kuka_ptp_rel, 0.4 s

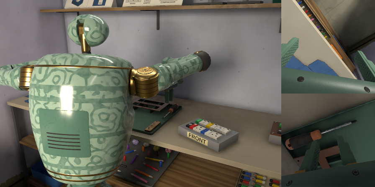R joints 118 48 -115 91 126 -90 3, 564 -300 98, -1 0 -100, -90 44 0, 35. L joints 83 74 -66 120 128 -119 107, 438 351 125, -1 0 -100, -37 93 0, 110. Torso joints 215. Base. Camera -817 -398 595, 93 18 -31, 18 -98 -2

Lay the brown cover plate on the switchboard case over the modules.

R: PTP_REL {A1 -5.75, A2 -16.15, A3 4.08, A4 -19.54, A5 3.46, A6 -1.72, A7 -7.02}
L: PTP_REL {A1 0.03, A2 -0.05, A3 -0.02, A4 -0.01, A5 0.02, A6 -0.04, A7 0.06}
